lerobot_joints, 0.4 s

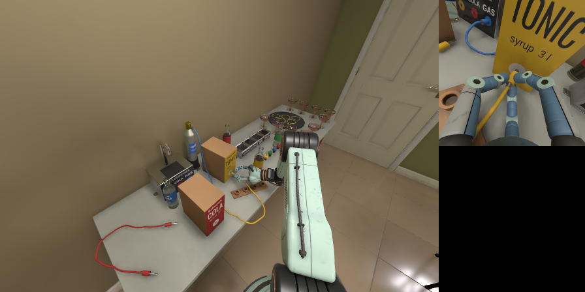R joints 53 67 87 90 74 -55, 494 -318 54, 81 48 -34, 44 -88 -18, 11, tips 0 -14 145, 11 6 144, -12 7 145. Torso joints 306. Base. Head -38 38. Camera 37 157 772, 62 -49 -62, -62 -79 0
{"j1.pos": 53.5, "j2.pos": 67.2, "j3.pos": 87.0, "j4.pos": 89.7, "j5.pos": 73.5, "j6.pos": -55.4, "grip.pos": 8, "thumb_x.pos": 0.0, "thumb_y.pos": -13.7, "thumb_z.pos": 145.3, "index_x.pos": 10.8, "index_y.pos": 5.7, "index_z.pos": 144.3, "middle_x.pos": -12.1, "middle_y.pos": 7.2, "middle_z.pos": 145.3, "t1.pos": 306.2, "forward.pos": 0.0, "left.pos": 0.0, "turn_left.pos": 0.0, "pan.pos": -38.1, "tilt.pos": 38.1}

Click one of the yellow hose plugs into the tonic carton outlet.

{"j1.pos": 51.9, "j2.pos": 62.7, "j3.pos": 95.5, "j4.pos": 97.7, "j5.pos": 66.5, "j6.pos": -78.2, "grip.pos": 6, "thumb_x.pos": 0.0, "thumb_y.pos": 7.2, "thumb_z.pos": 133.2, "index_x.pos": -12.2, "index_y.pos": -7.2, "index_z.pos": 128.4, "middle_x.pos": 12.7, "middle_y.pos": -9.7, "middle_z.pos": 126.4, "t1.pos": 306.2, "forward.pos": 0.1, "left.pos": 0.0, "turn_left.pos": 0.0, "pan.pos": -38.1, "tilt.pos": 38.1}
